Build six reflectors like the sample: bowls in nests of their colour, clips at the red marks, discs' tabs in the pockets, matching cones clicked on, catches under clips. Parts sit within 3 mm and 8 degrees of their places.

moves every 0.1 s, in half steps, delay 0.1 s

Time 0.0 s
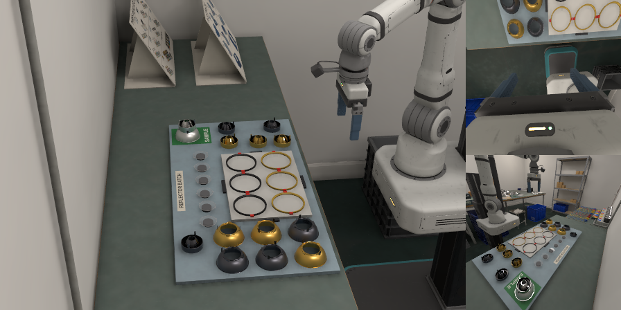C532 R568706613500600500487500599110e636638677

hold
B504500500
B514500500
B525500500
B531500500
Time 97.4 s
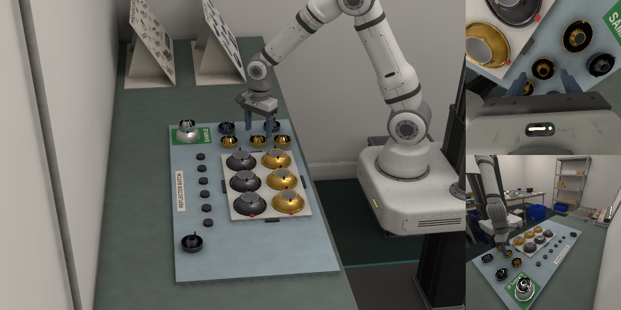C532 R517773715500600500422500562070e580650692

hold
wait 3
R500500500500490500500
R500502500500478500500
R500502500500472500500
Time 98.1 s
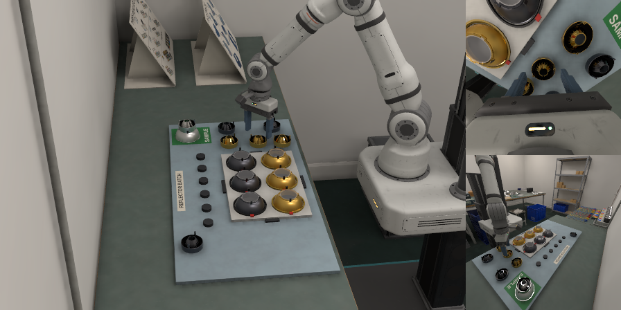C532 R517773715500600500419500559070e580650692

R500502500500472500500
R501502502500472500500
R501504502500474500500
R500516500500484500500
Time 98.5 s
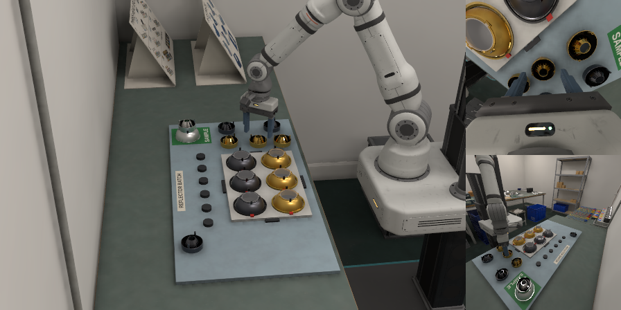C532 R517774715500600500408500539070e580650693

R502528499
R502534499
R500528500
R500518500
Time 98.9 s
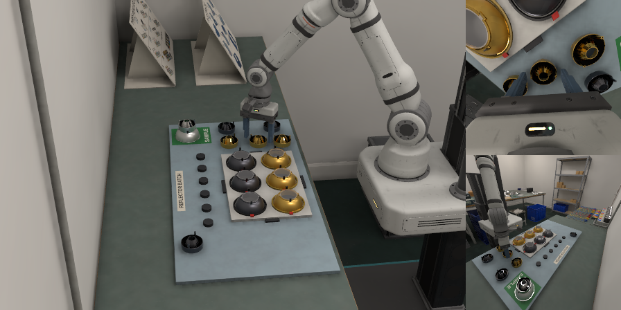C532 R517779715500600500407500537070e576652694

R500508500
R500502500
hold
R500500500500500500482
R500500500
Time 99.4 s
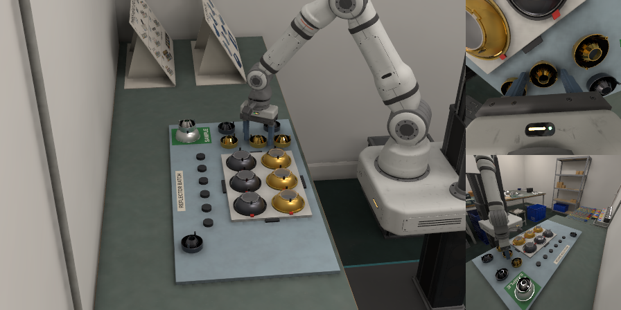C532 R517781715500600500407500537070e576653694

hold
hold
hold
hold
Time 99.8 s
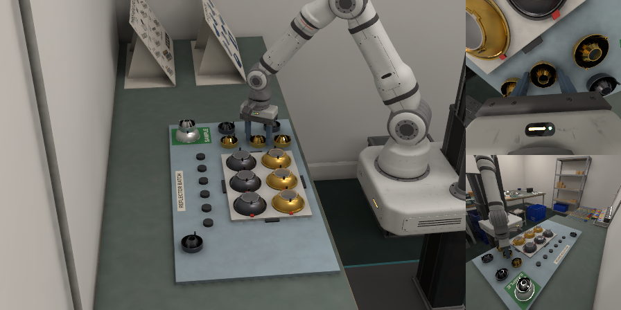C532 R517781715500600500407500537055e575653694

hold
hold
R502480495500496500490
R505458485500490500500
R509438459500484500500
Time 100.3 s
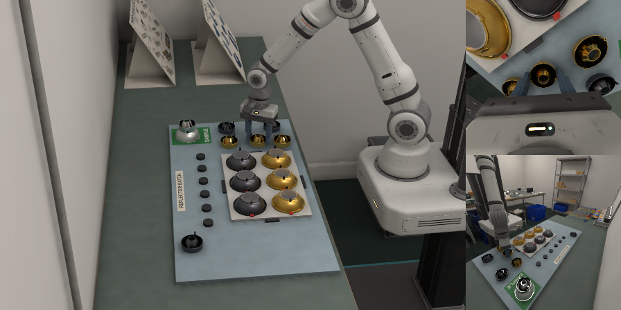C532 R517777714500600500406500534054e578651693

R515436431500478500500
R519444408500476500500
R523460398500476500500
R524474395499476498500
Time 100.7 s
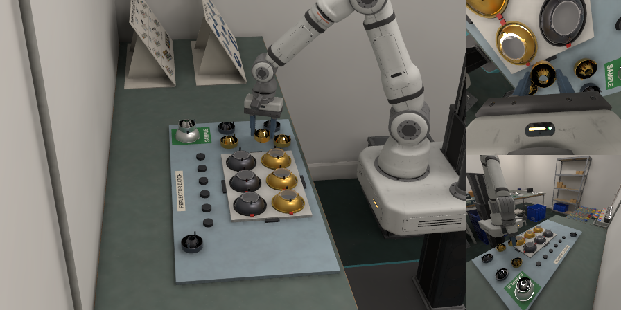C532 R521766697499600501402499519050e589645683

R523484393499476498500
R525492391499476498500
R524498389498476501500
R522506394498478501500
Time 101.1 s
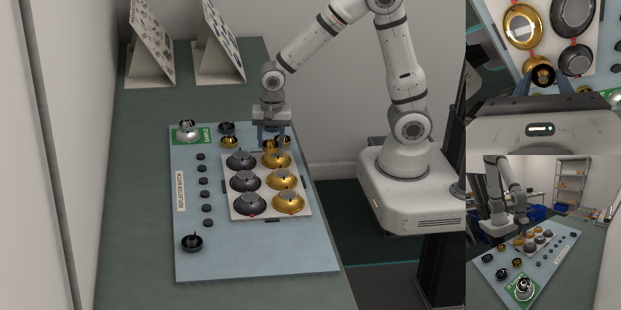C532 R526764675500600501400500502050e595643676

R522512405498480501500
R516516429497484499500
R510516455497488499500
R504516477
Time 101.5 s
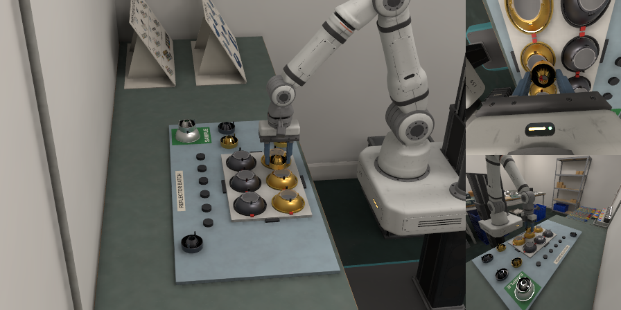C532 R530766661500600500400500491050e596643672

R502512488500496500500
hold
hold
R500500500
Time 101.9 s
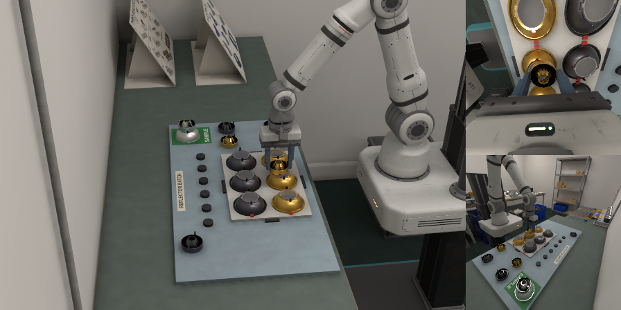C532 R530768658500600500401500489054e594643671

hold
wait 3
R503504501
R504508500
R509506501
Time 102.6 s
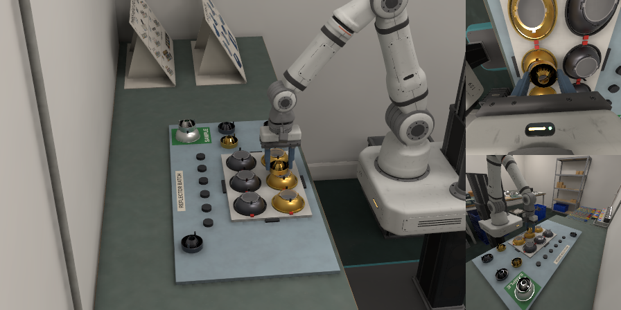C532 R531769659500600500401500489055e594643671

R511502500
R513500501
R512500502
hold
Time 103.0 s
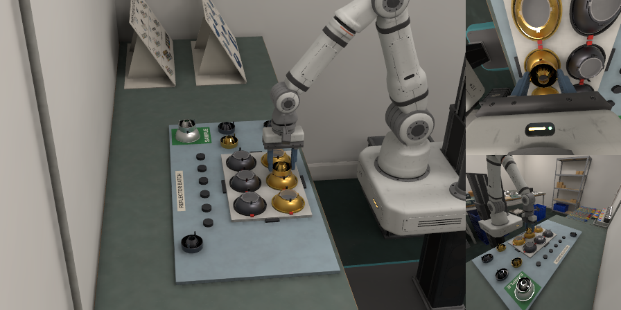C532 R533769659500600500401500489055e595643671

hold
R500504500
R500510500
R500516500
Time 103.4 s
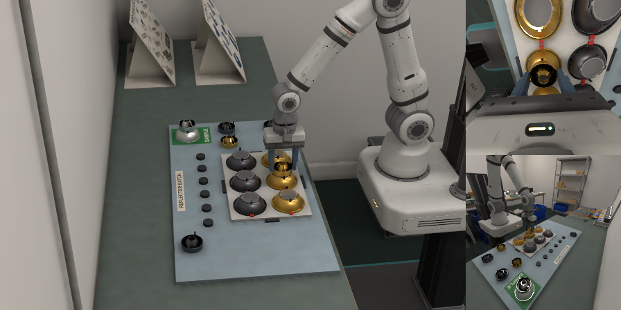C532 R533770659500600500401500489055e595643671

R500520500
R500526500
R500532500
R502532499
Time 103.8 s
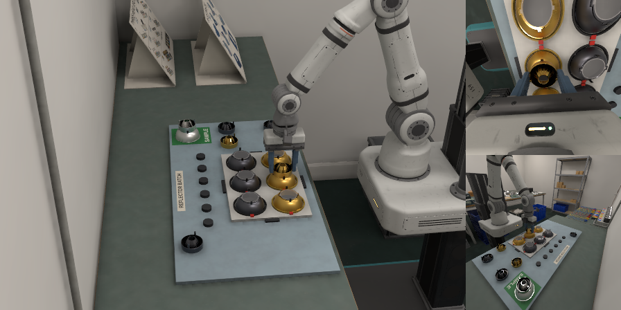C532 R533771659499600500401499489056e593643670

hold
hold
R502522499
R500508500
R500494500
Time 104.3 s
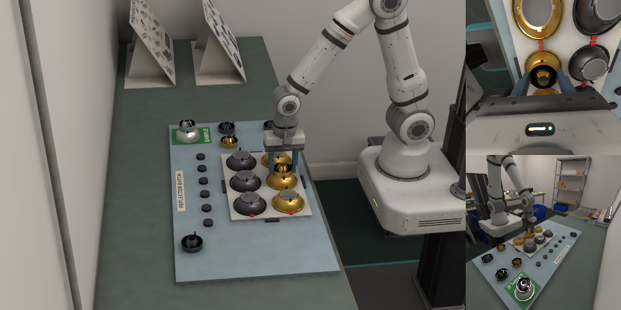C532 R533772659499600500401499489055e593644670

R500484500
R503480501
R502486499
R500494500
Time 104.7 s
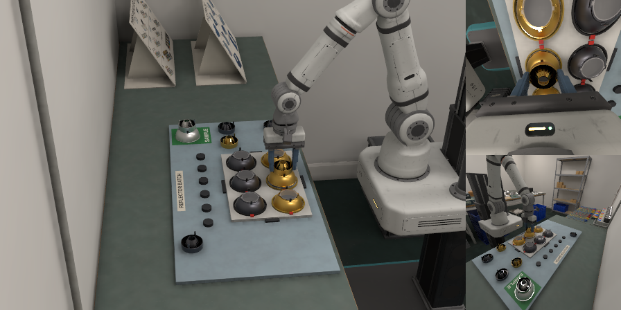C532 R533769659500600500401500489055e595643671

hold
hold
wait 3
R500512500
R500524500
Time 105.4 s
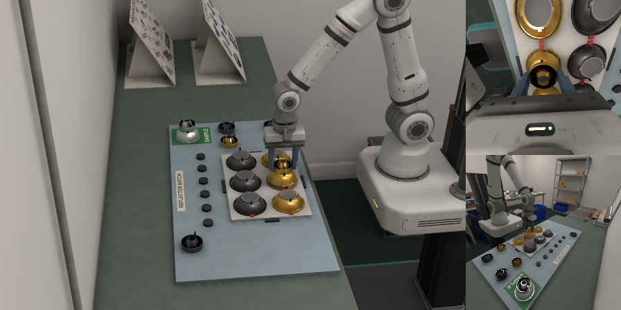C532 R533769659500600500401500489055e596643671

R500522500
R500508500500500500511
hold
hold
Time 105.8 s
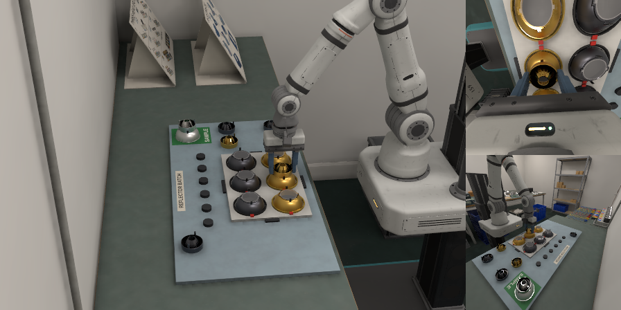C532 R533772659500600500401500489055e593643670

hold
hold
hold
R500478500500500500504
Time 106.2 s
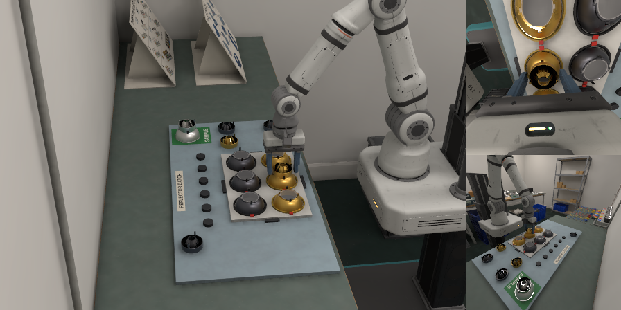C532 R533772659500600500401500489066e593644670

R500456500
R501440502
R501442508
R502460538500502500500
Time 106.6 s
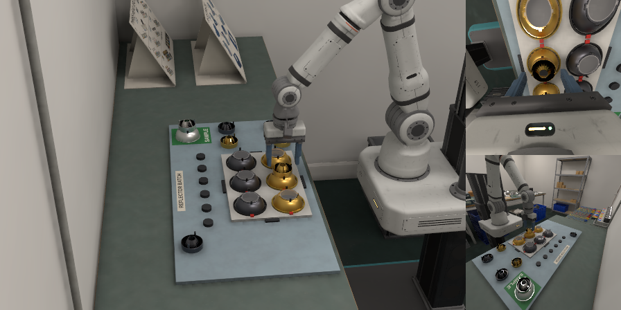C532 R533763659500600500401500489070e599642671

R505484569
R506504595500502500500
R506514605500502500500
R508520611500504500500
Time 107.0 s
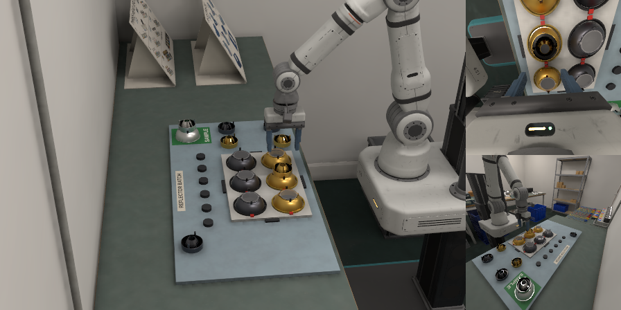C532 R534761676500600499400500490070e603641677

R507526614
R507528612502502499500
R508530609502502499500
R506530605
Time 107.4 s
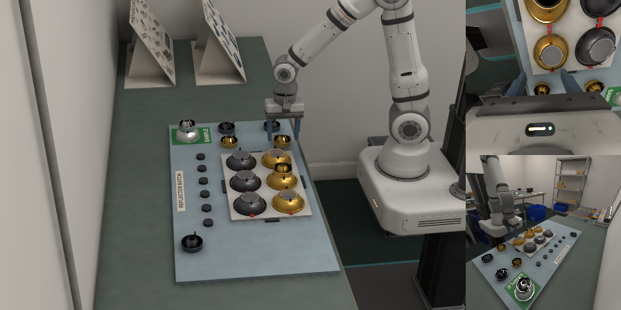C532 R535765696500600499400500492070e600641681

R507532597503502501500
R504526574503502501500
R504520548
R502514525
